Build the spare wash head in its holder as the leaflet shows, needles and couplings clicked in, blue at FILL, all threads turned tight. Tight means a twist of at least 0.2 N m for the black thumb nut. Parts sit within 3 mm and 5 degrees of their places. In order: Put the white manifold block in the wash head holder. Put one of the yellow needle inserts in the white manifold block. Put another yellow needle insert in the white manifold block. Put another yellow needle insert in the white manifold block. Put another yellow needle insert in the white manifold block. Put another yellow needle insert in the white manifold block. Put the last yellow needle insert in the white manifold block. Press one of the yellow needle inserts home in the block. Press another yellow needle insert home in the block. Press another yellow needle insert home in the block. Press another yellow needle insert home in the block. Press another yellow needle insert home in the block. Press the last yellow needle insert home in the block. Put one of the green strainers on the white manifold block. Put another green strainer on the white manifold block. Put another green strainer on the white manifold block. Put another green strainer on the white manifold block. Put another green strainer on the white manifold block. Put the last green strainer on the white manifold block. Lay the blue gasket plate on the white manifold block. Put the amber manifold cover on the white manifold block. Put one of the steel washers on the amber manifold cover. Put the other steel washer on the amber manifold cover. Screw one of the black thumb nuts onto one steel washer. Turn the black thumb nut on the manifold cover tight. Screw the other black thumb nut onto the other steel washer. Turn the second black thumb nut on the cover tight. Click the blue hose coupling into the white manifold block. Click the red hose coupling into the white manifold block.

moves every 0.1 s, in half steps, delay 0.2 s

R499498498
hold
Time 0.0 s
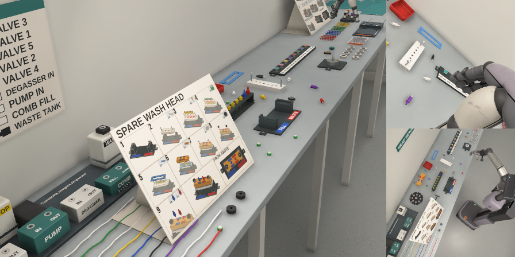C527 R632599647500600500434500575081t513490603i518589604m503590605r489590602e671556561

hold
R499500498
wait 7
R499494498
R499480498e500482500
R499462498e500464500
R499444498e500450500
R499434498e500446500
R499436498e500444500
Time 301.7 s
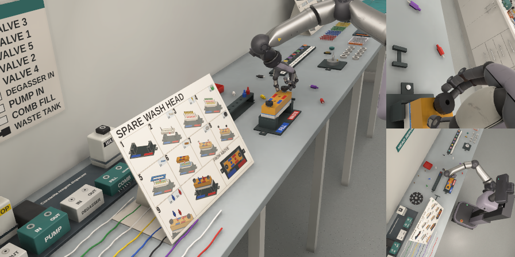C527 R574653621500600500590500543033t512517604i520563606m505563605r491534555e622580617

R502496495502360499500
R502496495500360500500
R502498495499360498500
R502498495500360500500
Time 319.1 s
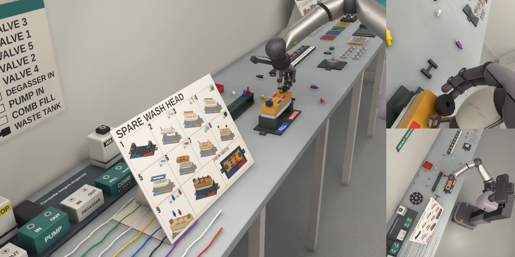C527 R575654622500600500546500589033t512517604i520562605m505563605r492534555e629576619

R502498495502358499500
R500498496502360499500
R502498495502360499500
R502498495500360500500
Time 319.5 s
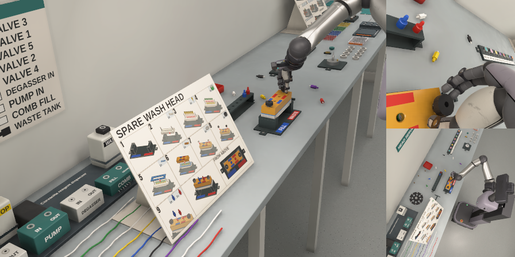C527 R575654622500600499478501598033t512517604i520562605m505563605r492534555e640574623

R502498495500360500500e616540521
R500496496501374502500
R499496498501396504500
R496496500501428504500
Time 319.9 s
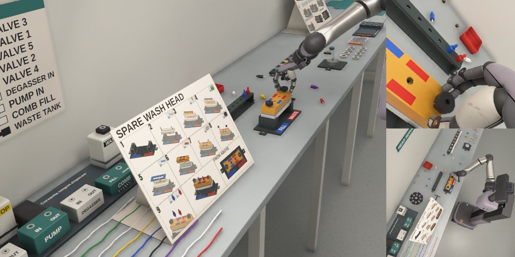C527 R576654621502600499412502547033t512517604i520562605m505563605r492534555e663580627

R496496501501460504500
R497498499
hold
hold
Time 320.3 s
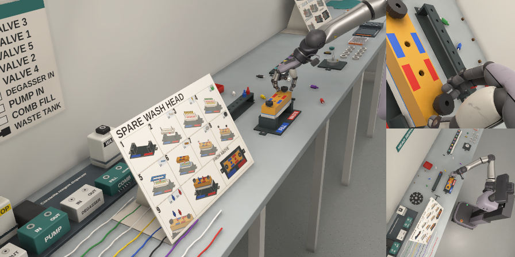C527 R575654621500600500402500518033t512517604i520562605m505563605r492534555e667581627

hold
Rt501504500i500495500m500495500
hold
Rt500504500i500495500m500495500
Rt500504500i500495500m500495500
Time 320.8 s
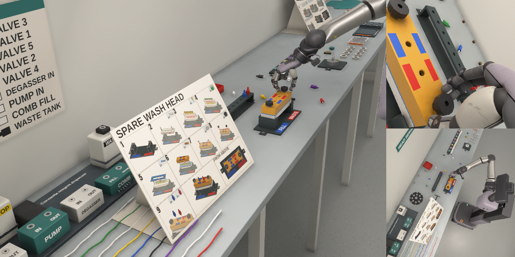C527 R575654621500600500401500517027t513519604i520559605m505559605r492534555e667581628

Ri500496500m500495500
Rt500503500i500499500
Rt500501500i500498500m500499500
Rt501507498i499495498m500497498r500500499
Rt501513496i499492498m500494497r500500497
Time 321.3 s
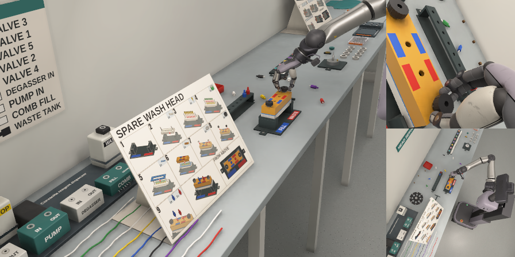C527 R575654621500600500401500517020t513523604i520555605m505555605r492534555e667581628

Rt502516495i499491497m500492496
R501498497500506500500
R501498497500526500500i499491497m500492497r500500498
R499498498500554500500r500500498
R499498498502586499500r500500498e461486498
R499498496502612499500
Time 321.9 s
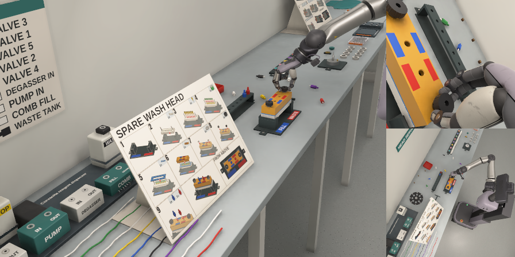C527 R575654621500600500403500524018t512524604i520554605m505554605r492534552e666581627

R497498499501628502500r500500498
R497498499501638502500
R497498499501640504500
R497498499503642501500m500493498r500501498
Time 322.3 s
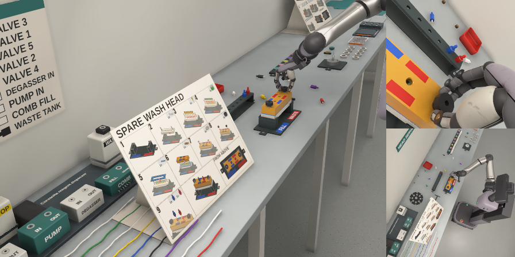C527 R575654621502600500427501569018t512524604i521554605m505554605r492534550e657577627

R497498499503642501500
R497498499502642499500e396512465
R497498499502640499500
R499498498502640499500
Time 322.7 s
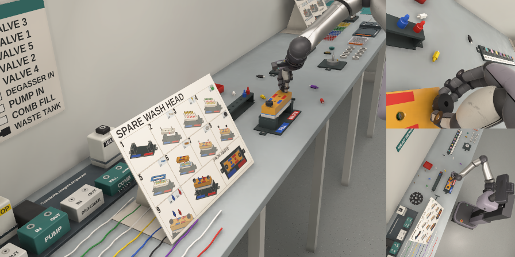C527 R575654621500600499498501600018t512523604i520554605m505554605r492535548e638573621

R499498498500640500500
R499498498500642500500t504516495r500501499
R499498498500642500500
R499498498500642500500
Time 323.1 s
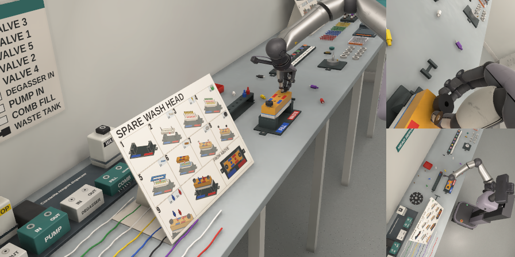C527 R575654621500600500569500572018t511523604i520554605m505554605r492535547e625577617

R500498500500640500500
R500498500500640500500
R500498500500640500500
R500498500500642500500
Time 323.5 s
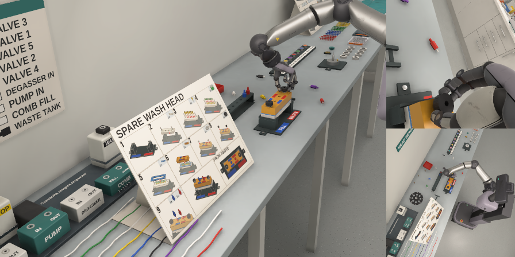C527 R575654621500600500600500501018t512524604i521554605m505554605r492536546e620584616

R500498500500642500500
R501498502500642500500
R503498501500640500500e594508547
R503498501500640500500
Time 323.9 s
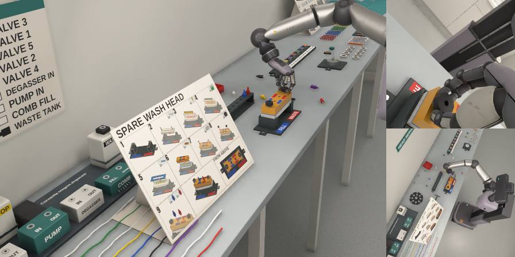C527 R575654621500600500571500430018t513524604i521554605m505554605r492536546e624587621

R502498499500642500500
R502498499500642500500
R502498499500642500500
R501498497499636503500
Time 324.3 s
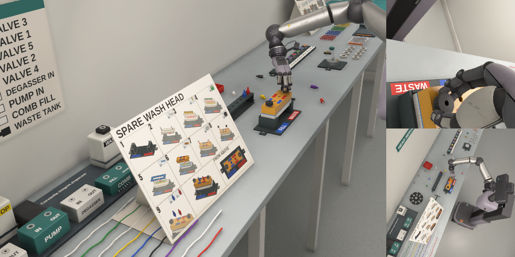C527 R575654622501600501491501400018t512524604i521555605m505555605r492536546e644587628

R501498497499618503500
R501498497500592504500t503510498i498493499m500494498
R500498496499558503500t501503499i499498499m500498499
Rt500499500i500501500m500501500
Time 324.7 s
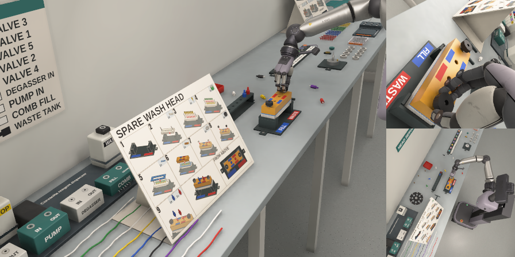C527 R575654622501600500427501432018t513524604i521555605m505555605r492536546e659583629

Rt499498500i501502500m500502500
R501498497t500497500i501503500m500503500
Rt500496500i500504500m500505500
Rt500495500i499505500m500506500r500499504
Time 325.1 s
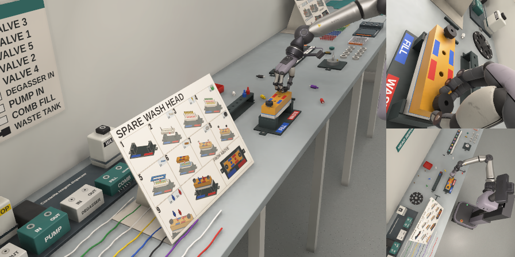C527 R575654621500600499415500447022t512522604i521557605m506557605r492536546e661582628

Rm500504500r500498506
Rr500498506
Rr500499505
R499498498503494501500
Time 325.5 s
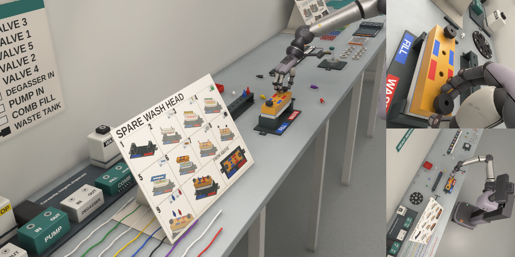C527 R575654621500600499415500447032t512518604i520561605m506562605r492535550e661582628

R499498498502476499500r500500502
R499500498502450499500
R500500500500416500500r500500501
R500500500500386500500
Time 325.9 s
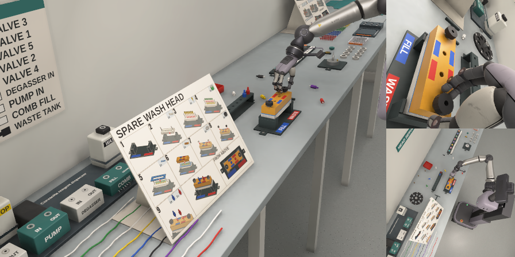C527 R575654621500600500419500441033t512517604i520562605m506562605r492534555e660583629

R499498498498370501500
R497498497498362501500
R496498495498360501500
R499498496498358501500
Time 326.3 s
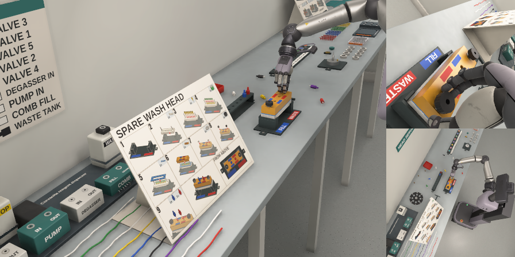C527 R576654622500600501468501405033t512517604i520562605m506562605r492534555e646587629

R499498496499358498500
R500498496499360498500
R500498496499360498500
R499498496499360498500
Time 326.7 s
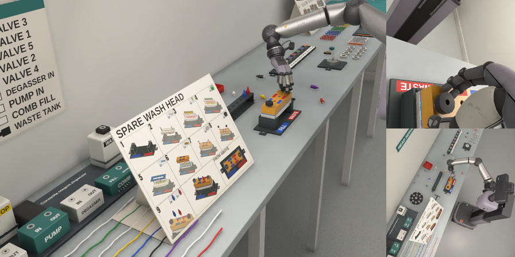C527 R575654622499600501545501411033t512517604i520562605m506562605r492534555e628590623

R499496496500360500500
R499496496500360500500e472460468
R500496496502360499500
R500498496502358499500
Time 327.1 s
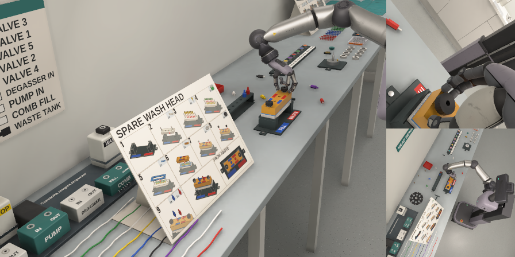C527 R575654622499600500595500469033t512517604i520562605m506562605r492534555e621587618

R500498496501358497500
R501498497499360498500
R501498497499360498500
R500498496500360500500
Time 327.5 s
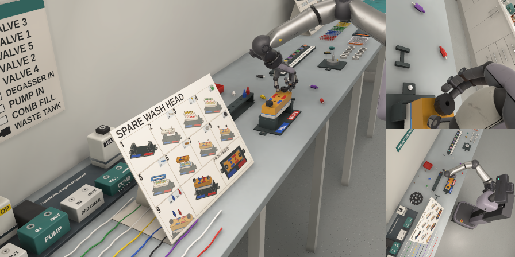C527 R575654622500600500589500547033t512517604i520562605m506562605r492534555e622580616

R500498496500360500500
R502496493500360500500
R502496495502360499500
R502498495502358499500
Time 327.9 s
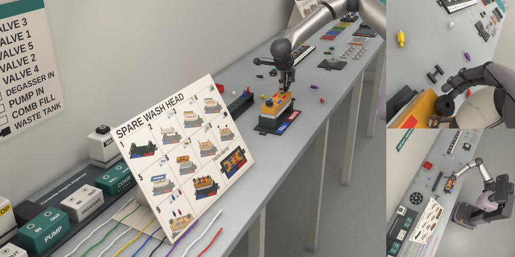C527 R575654622500600500530500596033t512517604i520562605m506562605r492534555e633575620

R502498495500358500500
R502498495500360500500
R502498495501360502500e622542527
R500498496501364502500
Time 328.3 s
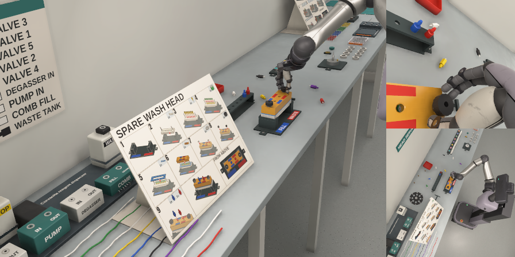C527 R575654621501600499453501588033t512517604i520562605m506562605r492534555e652576625

R501498497501382502500
R497496499501408504500
R497496499501442504500
hold
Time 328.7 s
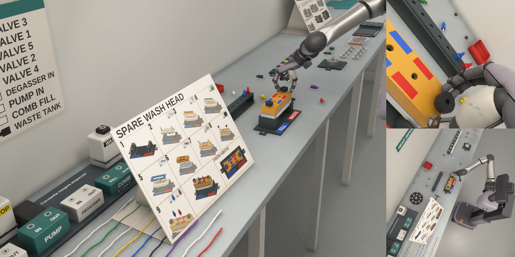C527 R576654621502600499406502535033t512517604i520562605m506562605r492534555e666580627

hold
hold
hold
Rt500500501i500499500m500499500
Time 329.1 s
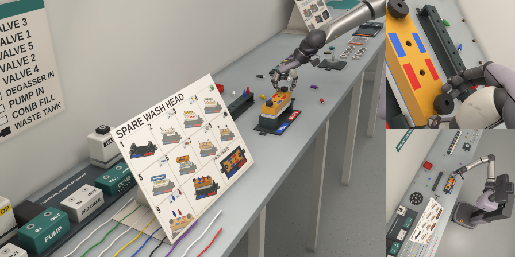C527 R575654621500600500401500517033t512517604i520562605m506562605r492534555e667581627

Rt500508501i500495500m500495500
Rt500504500
Rt500505500i500495500m500495500
Rt500504500i500495500m500495500
Rt500503499i500499499m500499499
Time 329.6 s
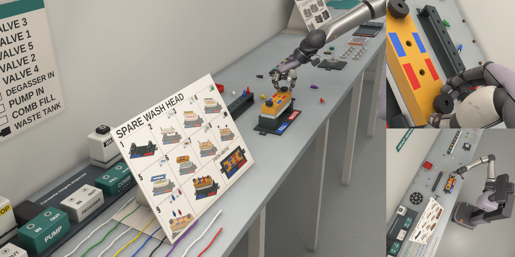C527 R575654621500600500401500517024t512521605i520558605m506558605r492534555e667581627

Rt501508498i499497499m500497498r500500498
Rt502514496i499494498m499494497
Rt502515495i499493498m499493497r500500497
R499498498500514500500t502515496i499492498m500492498
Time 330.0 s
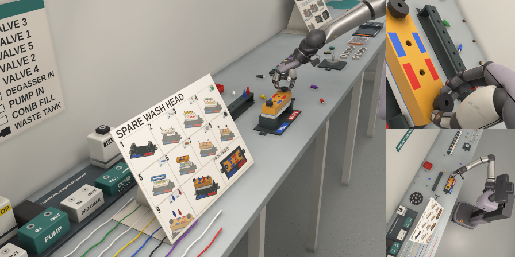C527 R575654621500600500401500517019t512524604i520556605m505556605r492534554e667581627

R497498497500536500500i499491498r500500498e490500502
R497498497502566499500r500500498
R497498497502596499500t502515495i499492498r500500498
R497498497503618501500
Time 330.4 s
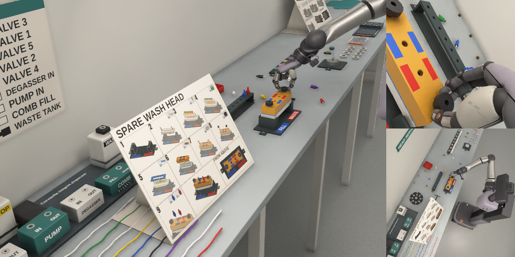C527 R575654621501600500406501533018t512525604i520555605m506556605r492534552e665580627

R497498497501632502500r500500498
R496498500501638504500e385472474
R496498500501640504500
R497500499503640501500t503515495r500501498
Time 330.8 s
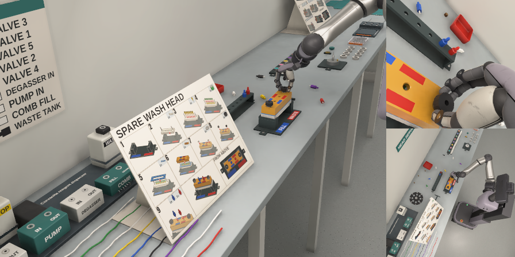C527 R575654621501600499448501585018t511525604i520555605m506555605r492534549e651575625

R497500499502640499500
R497500499502640499500
R497498499500642500500
R497498499500642500500t504516495i499494498r500501499
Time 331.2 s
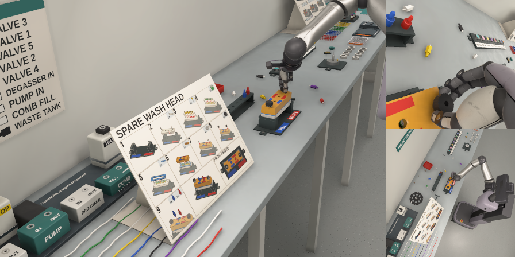C527 R575654621500600500523500597018t511524604i520554605m506555605r492535547e632574619

R497500499500640500500
R500500500500640500500
R500500500500640500500
R500498500500642500500
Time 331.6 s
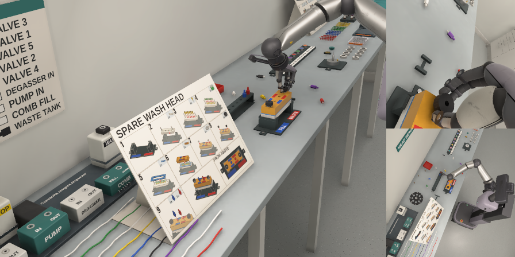C527 R575654621500600500585500553018t511524604i520555605m506555605r492536547e622579616

R500498500498642501500
R500498500498642501500
R501498502501640502500
R501498502500640500500
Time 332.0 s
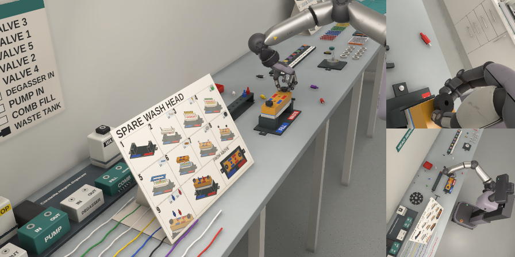C527 R575654621500600500599500486018t512524604i520555605m506555605r492536547e619584616

R500498500500640500500
R502500499500640500500e578510545
R502498499500640500500e598508547
R502498499500642500500
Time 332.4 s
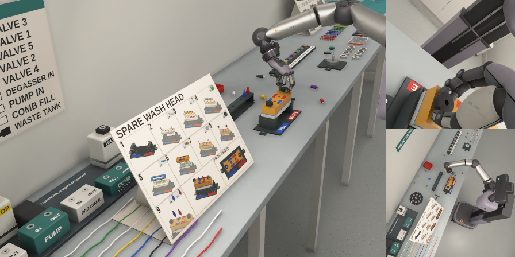C527 R575654622500600501553500415018t512525604i520555605m506555605r492536547e627588622

R502498499498642501500t505515495i498493498m499493497e626510541
R501498497498630501500
R501498497499608503500
R499498496499578503500
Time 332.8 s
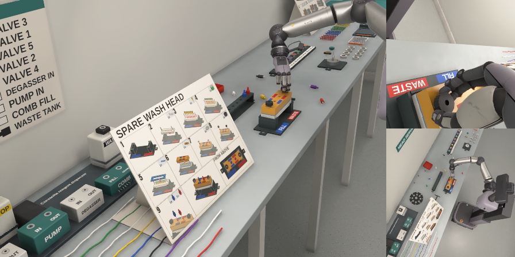C527 R575654622501600501487501401018t511525604i520555605m505556605r492536547e641588628

R499498496
hold
R499498496500508500500
hold
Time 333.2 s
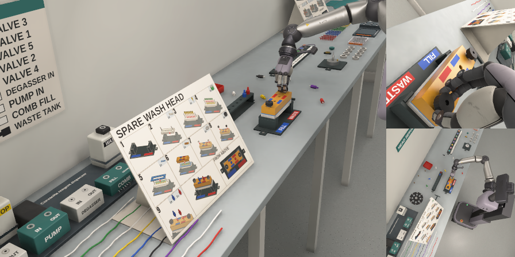C527 R575654622500600500447500415018t511525604i520555605m505556605r492536547e654588630

hold
R499498498
Rt505512497i499494499m500495498
Rt502504499i500498499m500498499
Rt500499500i500501500m500501500
Rt500498500i500502500m500502500
Rt500497500i500504500m500503500
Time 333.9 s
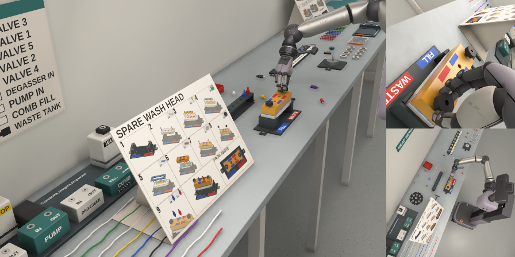C527 R575654622500600500446500416019t510524604i520555605m505556605r492536547e654588630

Rt500496500i500504500m500504500
Rt501495500i500504500m500504500r500499504
Rt502496500r500498505
Ri500502500r500498506
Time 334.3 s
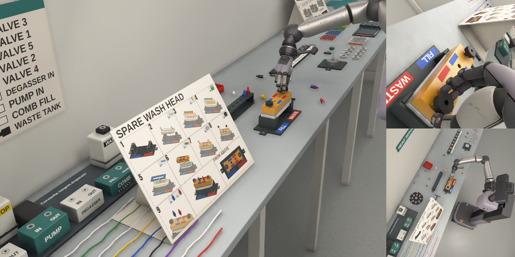C527 R575654622500600500446500416028t510520604i520560605m505560605r492536547e654588630

Rm500501500r500499505
R499498498500496500500t501499500r500500504
R499498498500478500500
R499498498502454499500
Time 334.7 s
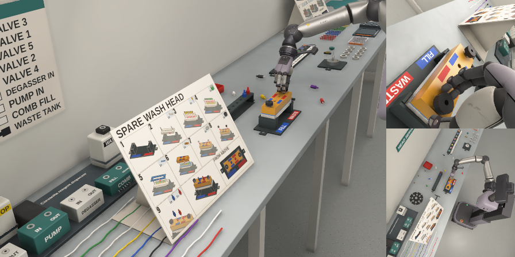C527 R575654622500600500446500416032t512517604i520562605m505562605r492534554e654588630

R499500498502420499500
R499500498500392500500
R499500496500374500500
R497498497498370501500
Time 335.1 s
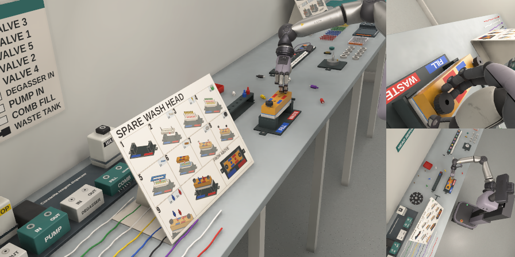C527 R575654622501600501481501402033t513517604i520562605m505562605r492534555e645589629

R499498496498384501500
R499496496497408499500
R501496497500442500500
R501498497500470500500
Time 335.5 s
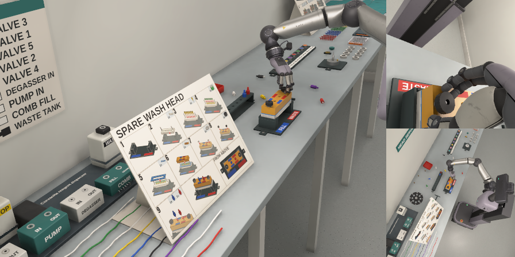C527 R575654622500600500545500411033t513517604i520562605m505562605r492534555e630591625

hold
hold
hold
hold
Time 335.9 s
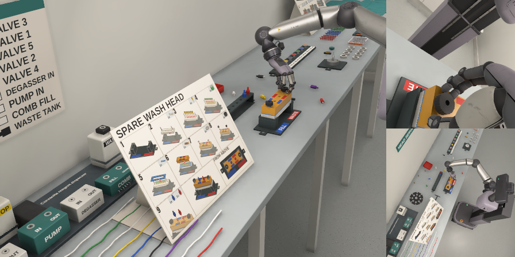C527 R575654622500600500556500417033t513517604i520562605m505562605r492534555e628591624

R499498498502454499500
R499498496502408499500
R498498494502376499500
R498496494500370500500e462474470
R499496496500380500500
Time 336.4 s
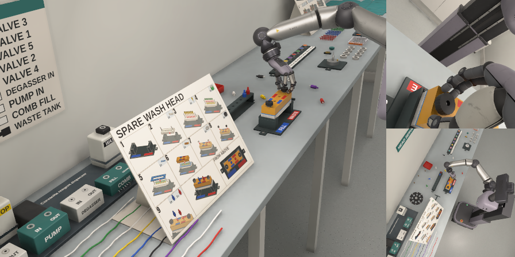C527 R575654622500600500578500437033t513517604i520562605m505562605r492534555e623590621

R501496497499398498500t500503500i500497500m500497500e481458473
R500498496499430498500t500507501i500493501m500493501
Rt500504500i499498500m500498500
R501498497t500501500i500498500m500498500
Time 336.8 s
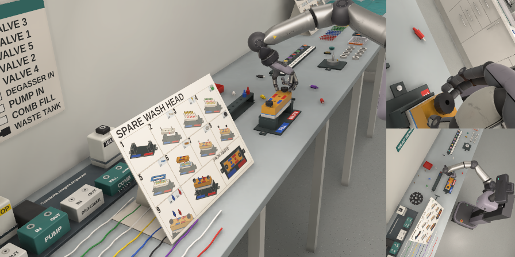C527 R575654622500600500600500497030t513518604i520561605m505561605r492534555e619585617

Rt500504500i500495500m500495500
Rt500503500i500495500m500495500
Rm500499500
Rt500503499m500497499
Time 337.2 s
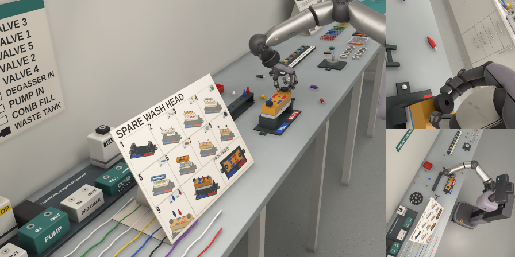C527 R575654621500600500600500507021t513522604i520556606m505557606r492534555e619584616

Rt501511497i499494498m500494497r500500498
Rt501513496i499493498m500492497
R499498496500502500500r500500497
R499498496500514500500i499493498
R499498496502528499500r500500498
R499498498503540501500r500500498
